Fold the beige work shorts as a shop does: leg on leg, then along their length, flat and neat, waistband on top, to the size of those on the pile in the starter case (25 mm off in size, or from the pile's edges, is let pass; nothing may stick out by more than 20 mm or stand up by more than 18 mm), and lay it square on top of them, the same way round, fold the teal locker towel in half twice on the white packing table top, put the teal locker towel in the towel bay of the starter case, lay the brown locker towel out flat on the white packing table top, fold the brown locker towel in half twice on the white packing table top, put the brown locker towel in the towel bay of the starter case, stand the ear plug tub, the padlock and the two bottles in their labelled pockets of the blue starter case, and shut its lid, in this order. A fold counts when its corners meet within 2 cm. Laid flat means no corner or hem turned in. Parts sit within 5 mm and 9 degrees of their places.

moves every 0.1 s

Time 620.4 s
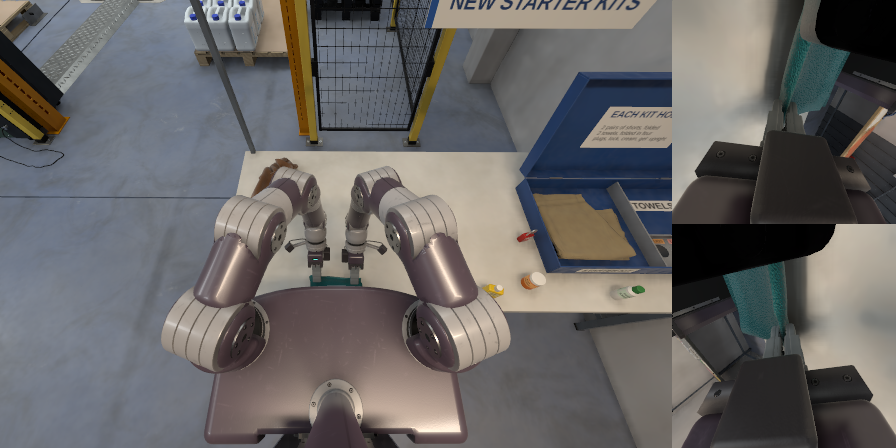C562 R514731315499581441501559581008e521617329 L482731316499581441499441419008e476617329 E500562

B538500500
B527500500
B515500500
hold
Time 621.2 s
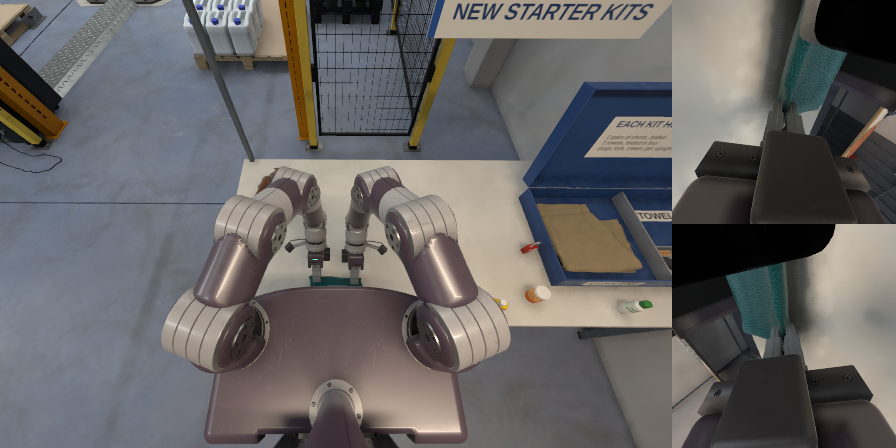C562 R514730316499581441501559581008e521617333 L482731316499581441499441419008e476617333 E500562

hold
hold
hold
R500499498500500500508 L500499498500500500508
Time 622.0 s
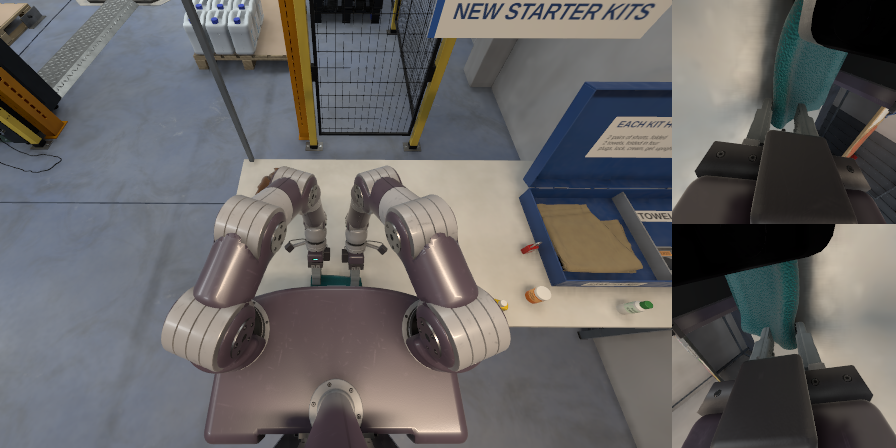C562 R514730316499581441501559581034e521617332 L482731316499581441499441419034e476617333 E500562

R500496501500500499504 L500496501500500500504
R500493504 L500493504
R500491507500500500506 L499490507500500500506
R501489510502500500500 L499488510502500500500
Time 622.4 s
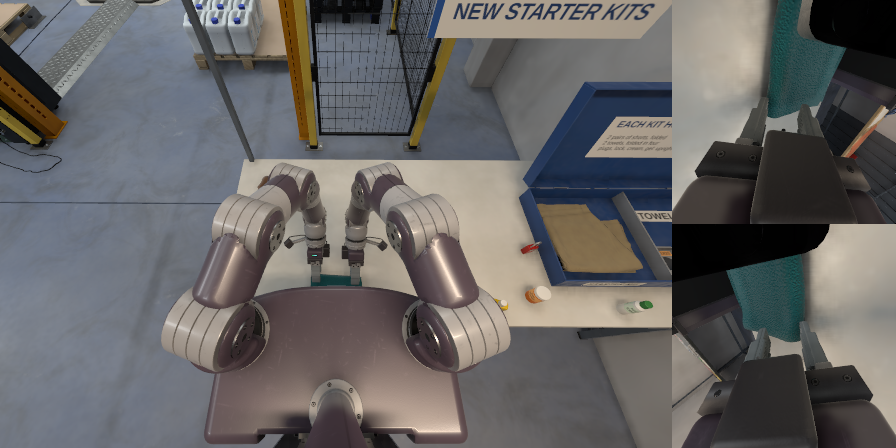C562 R515727318499581442501558581044e521615333 L481728319499581442499442419044e476615333 E500562

R502487512505500500506 L498487512504500500506
R503485512508500500500 L497485512507500500500
R503485511510500500503 L497485511510500500503
R504486510512500500500 L497486510512500500500
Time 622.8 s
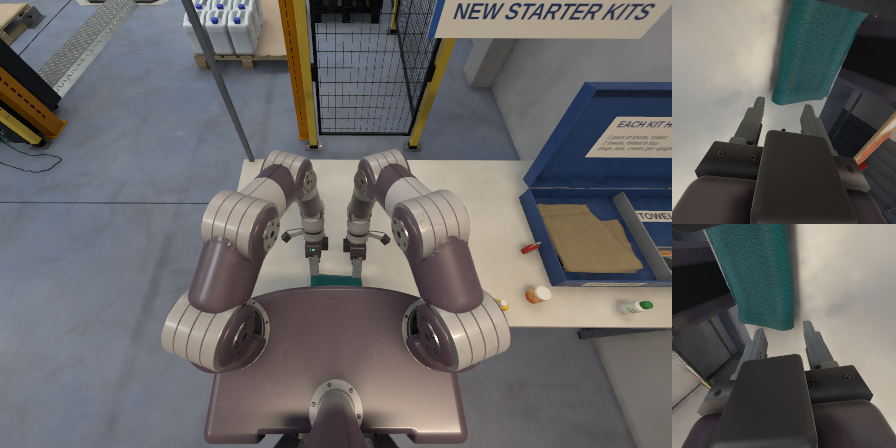C562 R516721324499588453501547588053e522605333 L480722324499588452499452412053e475605333 E500562

R505487510513500500500 L496487510513500500500
R504490509513500500500 L496489509514500500500
R503492506513500499500 L497492507514500500500
R502494503512500499500 L498495504512500500500
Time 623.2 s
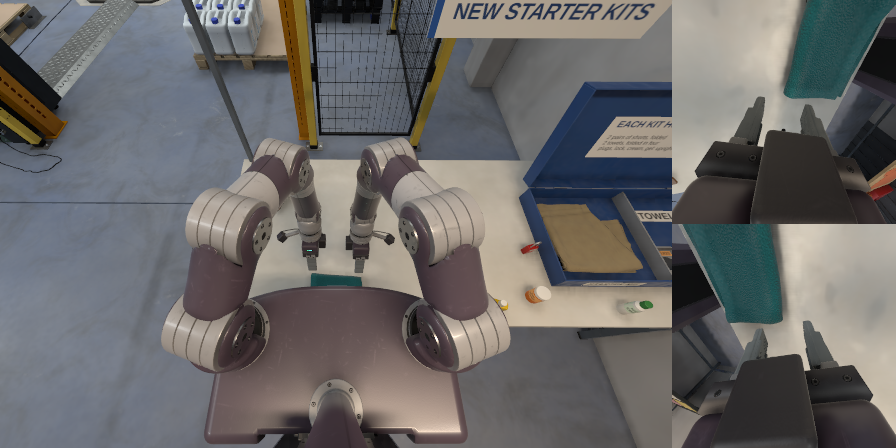C562 R517717328499596471502529596053e523595330 L479718328500596471499471404053e474595331 E500562

R502496502509500500500 L498496501509500500500
R501498501505499500500 L499498500505500500500
hold
hold
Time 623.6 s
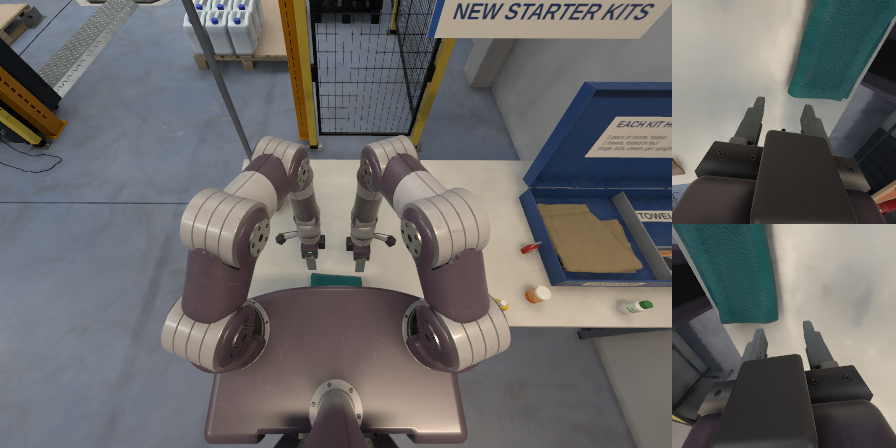C562 R518716329500597478501522597053e522592329 L479717329500598478499478403053e474592329 E500562

hold
hold
hold
L501499498
L501499498
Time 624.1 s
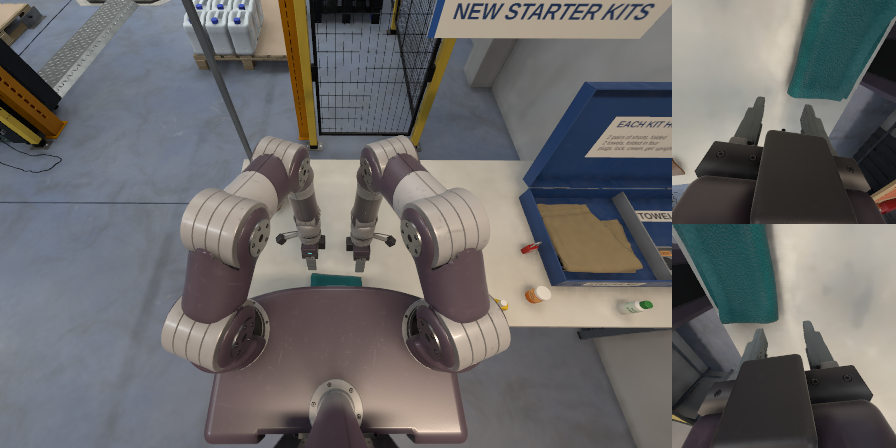C562 R518716328500597477501523597053e522592329 L479717329500597478499478403053e474592329 E500562

hold
hold
B499500500
B491500500
B476500499
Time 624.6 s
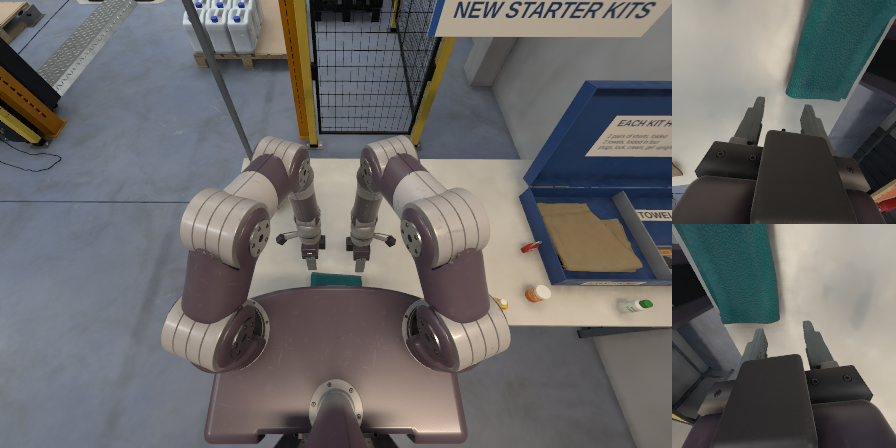C562 R518717327500597477501523597053e522592328 L479718327500597477499477403053e474592328 E500562

B461500498
B452500498
R500498494 B450500498
B455501498
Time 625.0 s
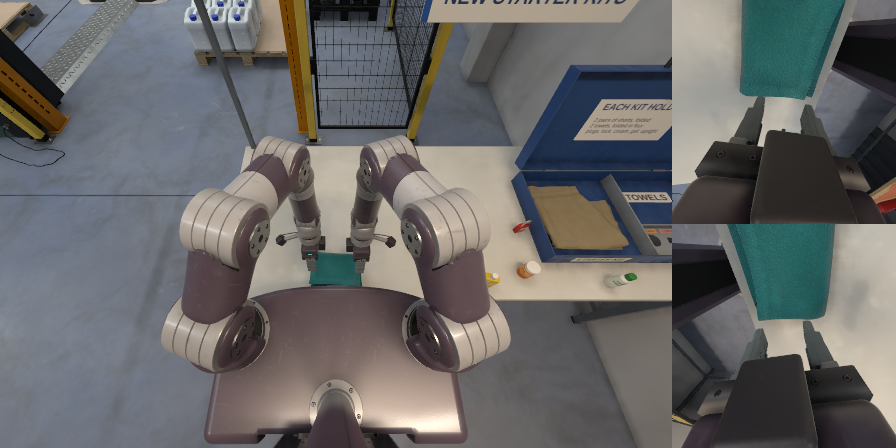C561 R518716329500598478501522598053e522592333 L479717329500598478499478402053e474592333 E500562

B465501498
B482500499
hold
hold
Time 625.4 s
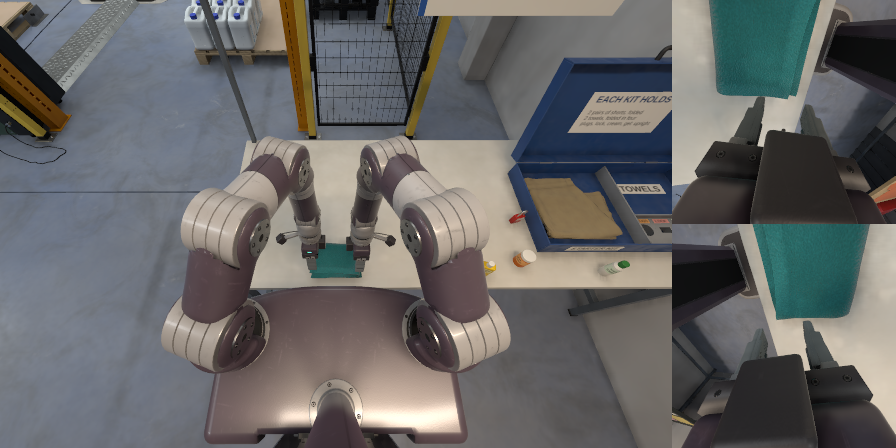C562 R518716329500597478501522597053e523592330 L479717330500597478499478403053e474593330 E500562

hold
hold
hold
L499499496501500497500
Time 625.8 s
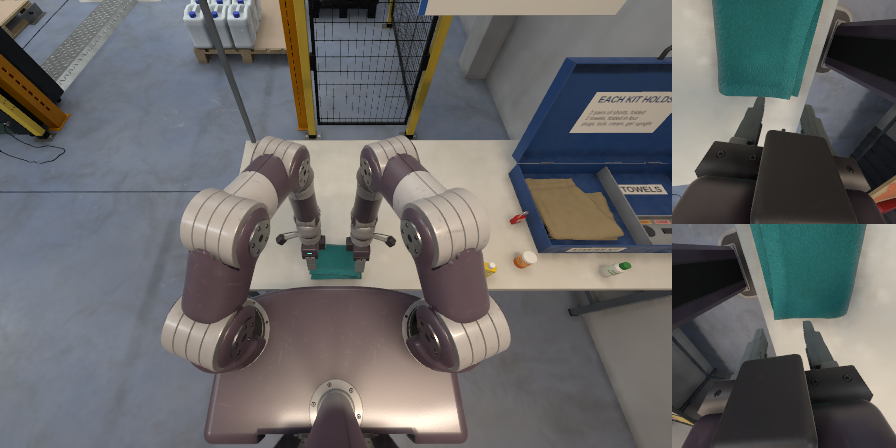C562 R518716328500597478501522597053e522592329 L479717329501598478498478402053e474592329 E500562

L497501499502499494500
L495502501502499492500
L495503500503499491500
L494503498503499490500
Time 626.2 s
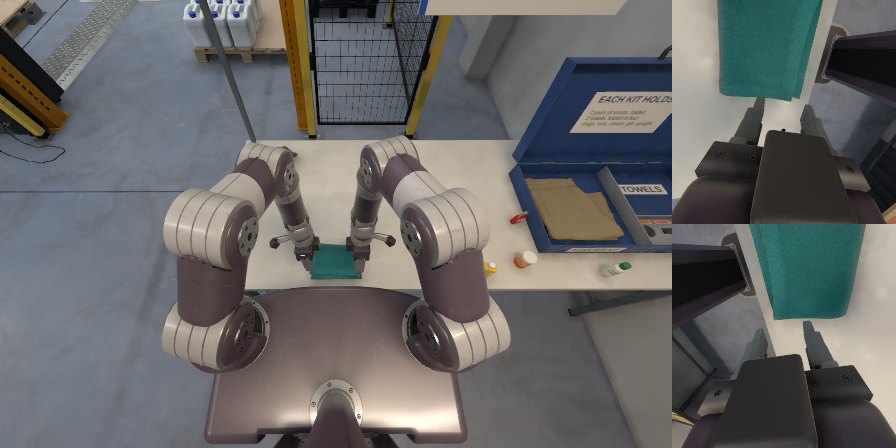C562 R518717328500597477501523597053e522592328 L477719328513597481498481402053e468594327 E500562

L494503497503499488500
R500499499 L494504497503498487500
L493505498504498487500
L493506498504499487500
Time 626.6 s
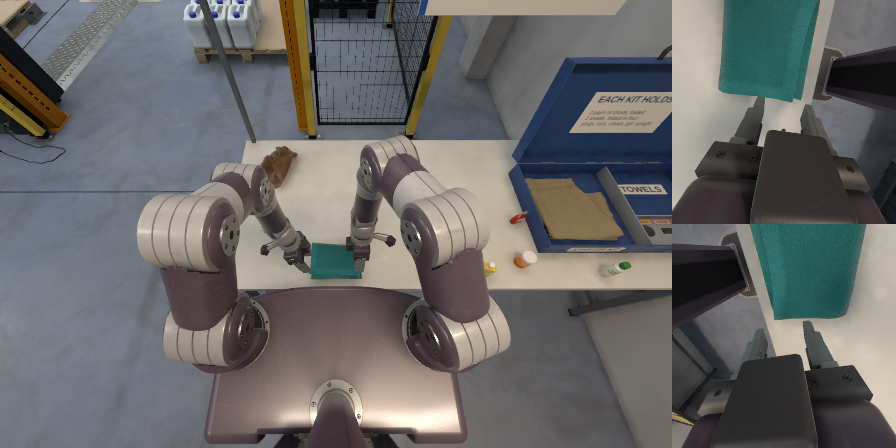C562 R518717329500597477501523597053e523592329 L474721328532594486497486401053e456598321 E500562

L493507498504499487500
L493508498505498487500
L494508497505498487500
L494508497505499488500
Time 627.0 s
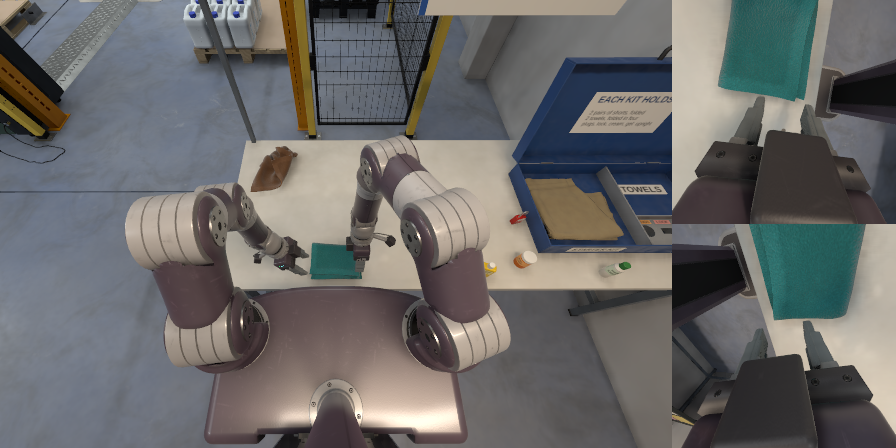C562 R518717329500597477501523597053e523592329 L472725327551586493497493400053e445606316 E500562

L494509497504499489500
L495509498503498490500
L496508498503498491500
L496507498503499492500
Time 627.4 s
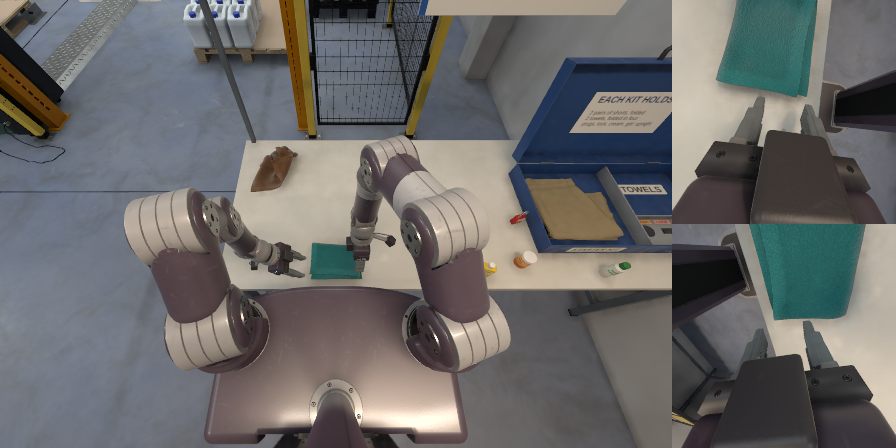C562 R518717329500597477501523597053e523592329 L470729326564577498499498400053e437615313 E500562

L497506498503499494500
hold
L500500499
L500499499500500500500
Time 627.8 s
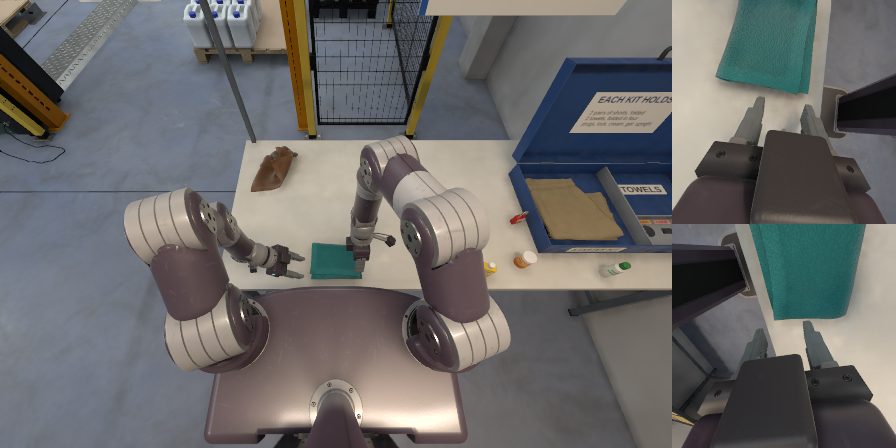C562 R518717329500597477501523597053e523592329 L469730327567574500499500400053e435619312 E500562

hold
hold
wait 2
L501499500
hold
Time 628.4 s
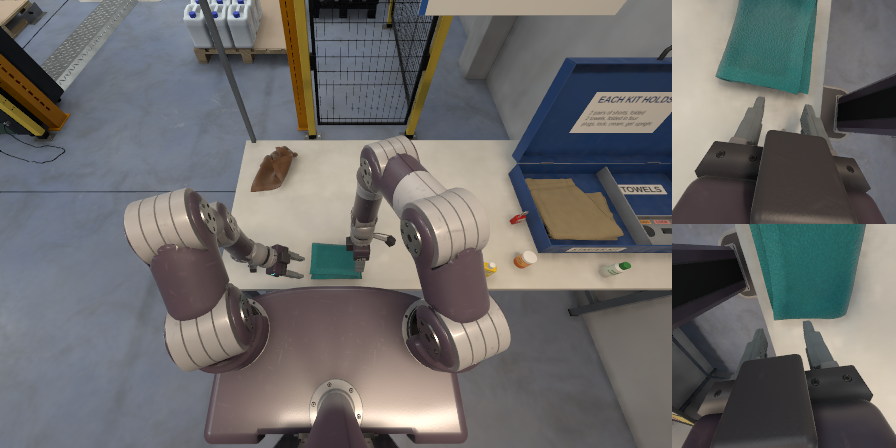C562 R518717329500597477501523597053e523592329 L469730327567574500499500400053e435619312 E500562

hold
hold
L501499499500500500525
hold
hold
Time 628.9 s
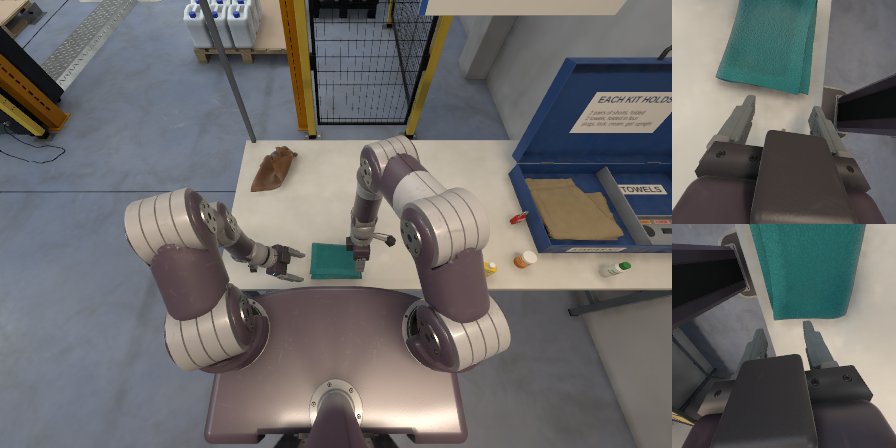C562 R518717329500597477501523597053e523592329 L469730327567574500499500400078e435619312 E500562

hold
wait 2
R501500505501500500503 L501496502499500503500
R500500512502500500507 L503492506499501506500
R500500517503500500500 L505489509498501508500
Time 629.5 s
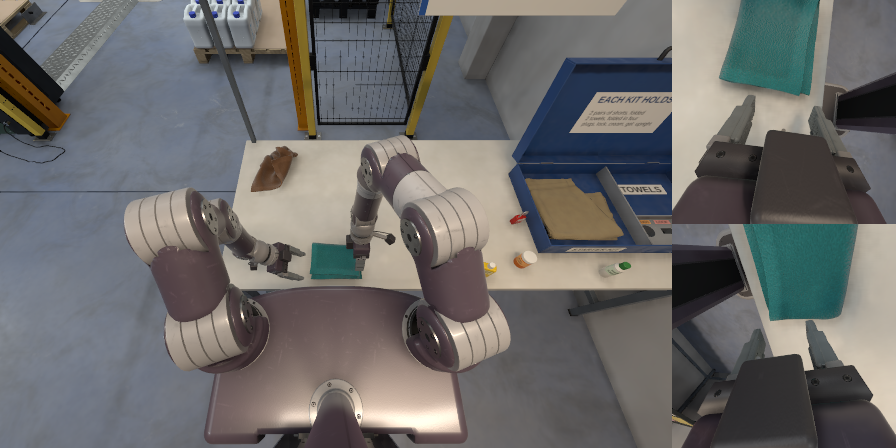C562 R518717331500598479501521598060e523592330 L469728328564577499499499400078e437616313 E500562

R501500520504500500505 L505487511497501510500
R501500522505500500500 L505487514497501511500
R500501525505500500505 L507488517497501512497
R499502526506500500500 L508489520496502513500
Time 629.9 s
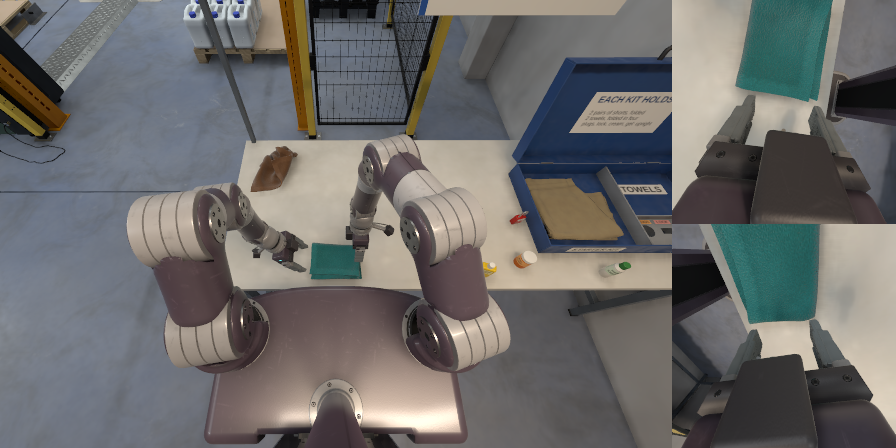C562 R518717341500599485501515599070e524594331 L471723334550587494498495400078e445607318 E500562

R499502528506500500500 L509491523496502514500
R499502528505500500500 L510494525498501514500
R499502529504500500500 L510497527500501513500
R499504528504500500500 L511498530502500513500
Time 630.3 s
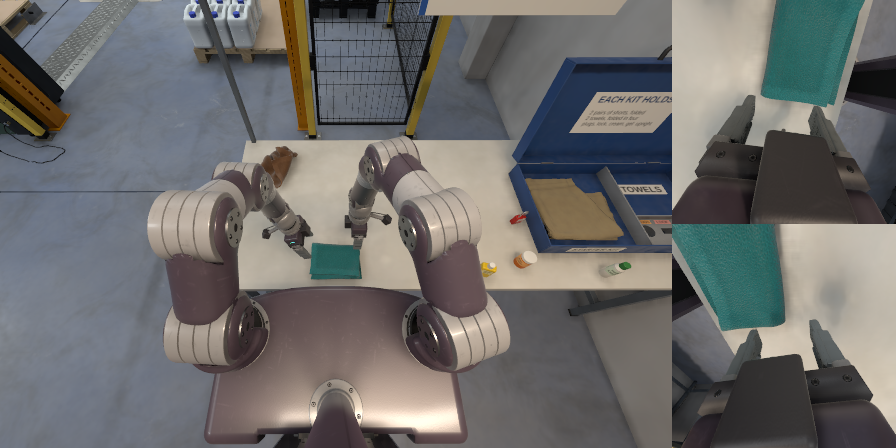C562 R517718354500600492501508600070e525597333 L475721346530595490497491400075e455602325 E500562

R499504528504500500504 L512499533503499512500
R499504527504500500500 L513500535504499511500
R499505525504500500500 L512501535505500511500
R499505522503500500500 L512502534505500511500
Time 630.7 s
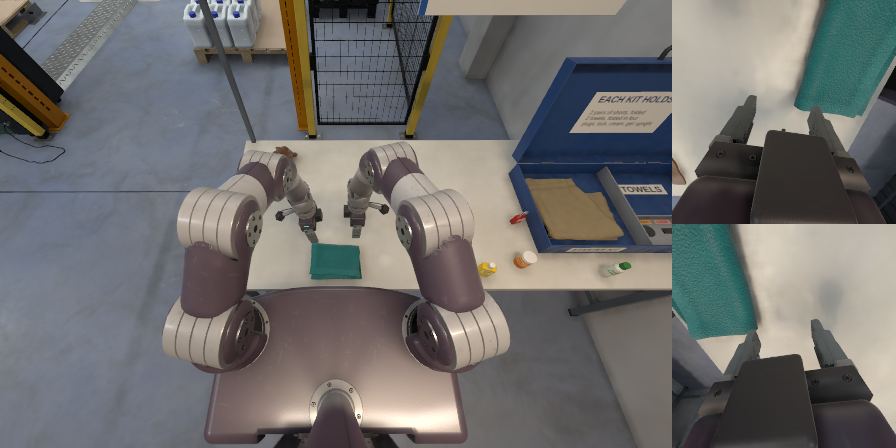C562 R517721366500600497501503600074e526602335 L480722361513599495499495400075e466603332 E500562

R498504520503500500500 L511503532504499509500
R498504517503500500500 L510503528503499508500
R499503514 L508503522503500507500
R500501507 L504502513
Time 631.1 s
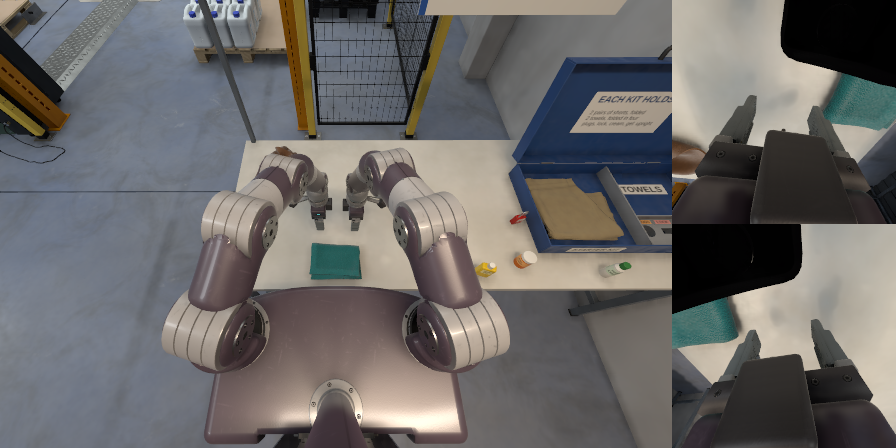C562 R516723374500600500501500600074e526608336 L485723374501600500499500400075e473609334 E500562

R500500501501500500500
hold
hold
hold
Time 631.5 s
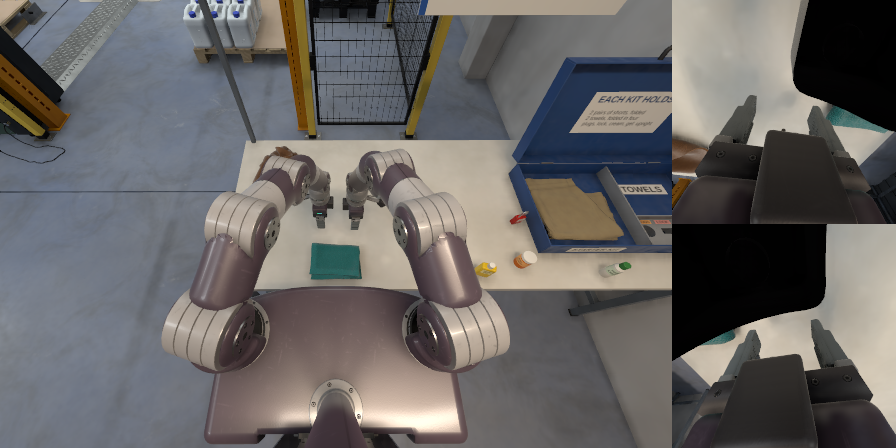C562 R516723375500600500501500600074e526608336 L485724375500600501499501400075e473610334 E500562

hold
B497500500
L500499499 B487501500
B473501500
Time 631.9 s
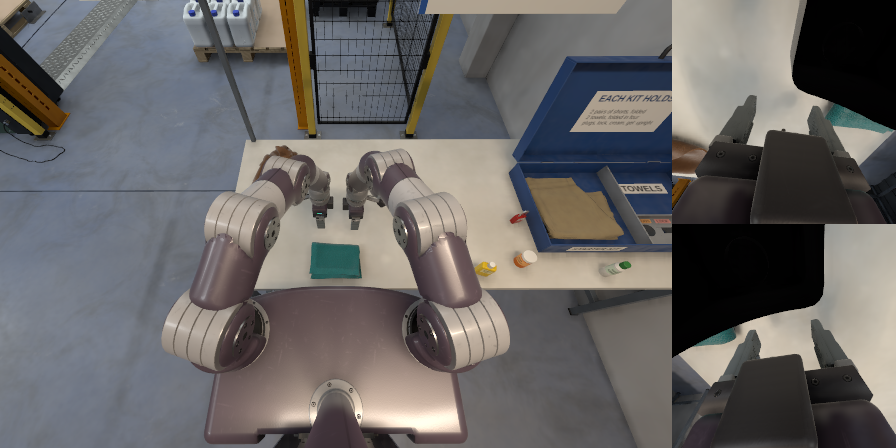C562 R516724374500600500501500600074e526608334 L485724374500600500499500400075e473610332 E500562

B460502500
B450503500
B444503500
B441502501
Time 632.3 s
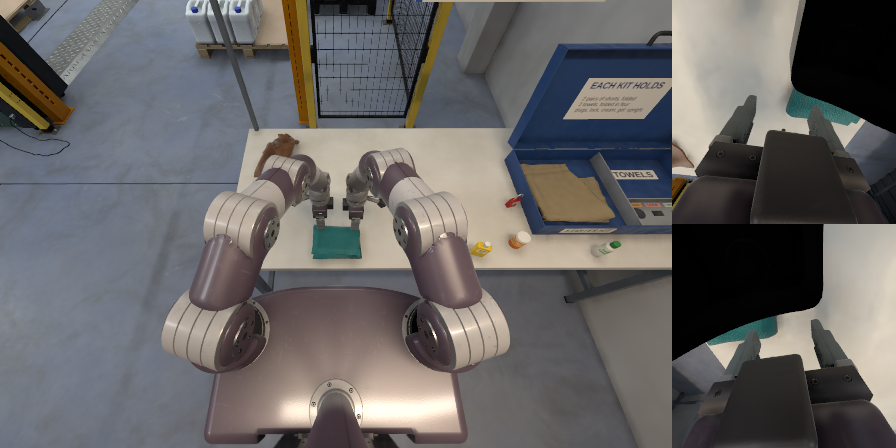C562 R516723374500600501501499600074e526607336 L485723374500600501499501400075e473610334 E500562

B442502501
B447503500
B456503500
B467502500
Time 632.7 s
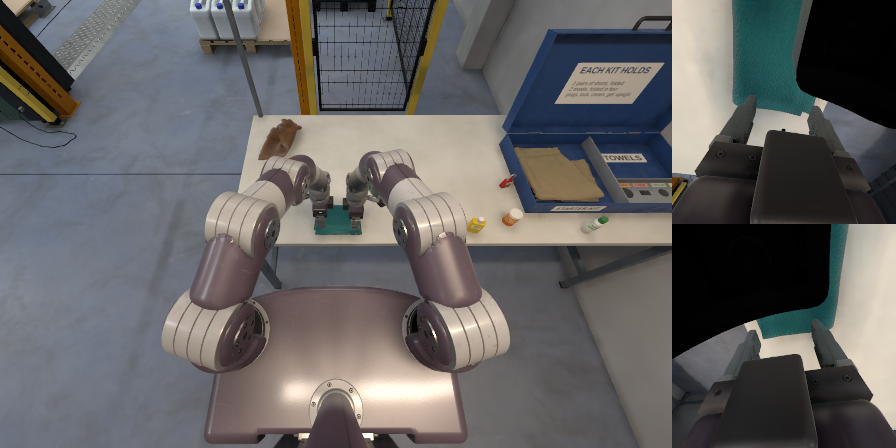C562 R516723376500600500501500600074e526608338 L485723376500600501499501400075e473611336 E500562

B480501500
hold
hold
hold
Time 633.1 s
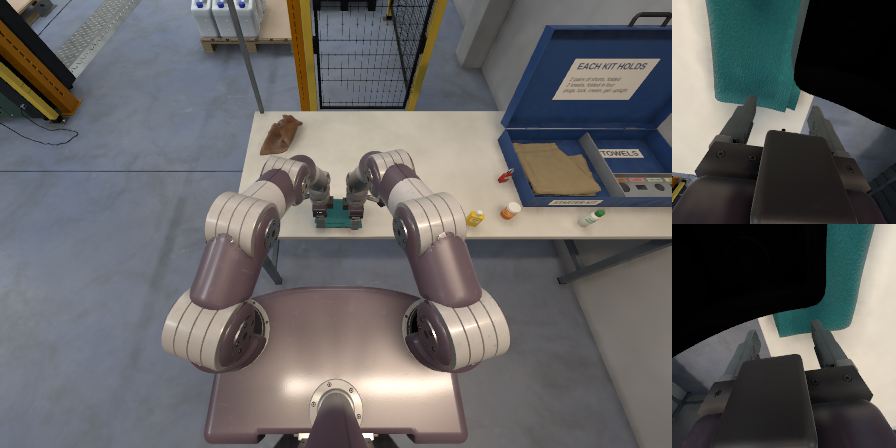C562 R516723376500600500501500600074e526608337 L485724376500600501499501400075e473611335 E500562

hold
hold
R500501497 L500501497
R500506499 L500507499
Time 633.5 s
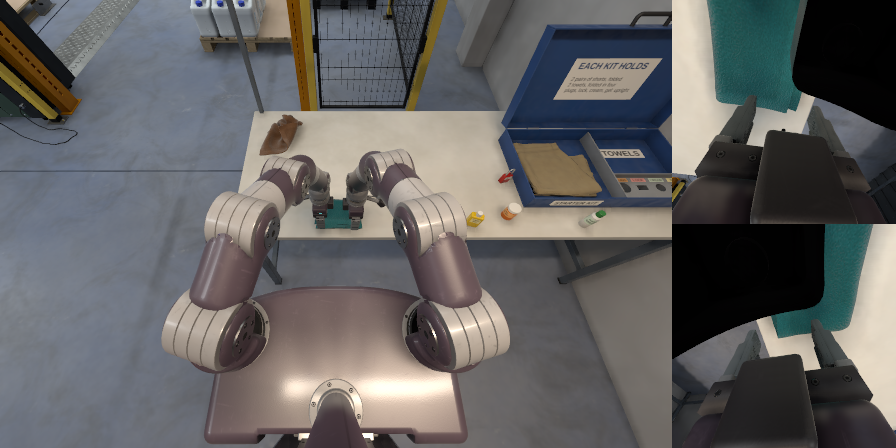C562 R516723375500600500501500600074e526609336 L485724375500600501499501400075e473611334 E500562

R500510500 L500511500
R500512500 L500512500
R500512499 L500512500
R500511498 L500511499
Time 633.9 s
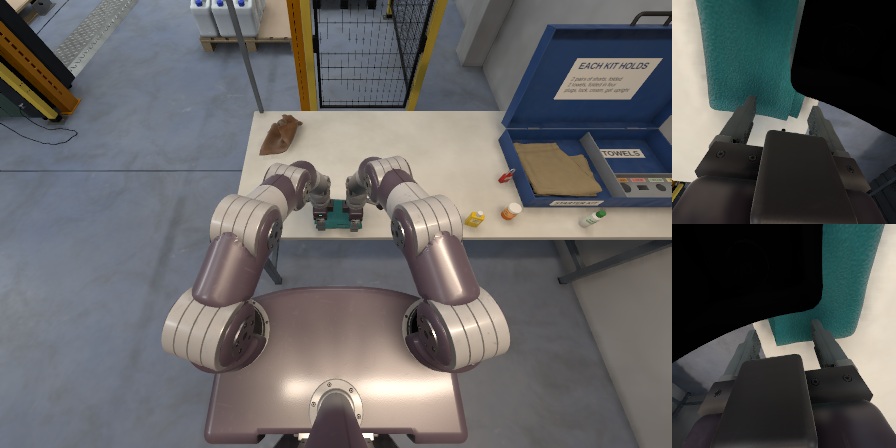C562 R516729375500600500501500600074e526614336 L485730375500600500499500400075e473617334 E500562

R500510499 L500510498
R500508499 L500507499
L500503499
L500501499
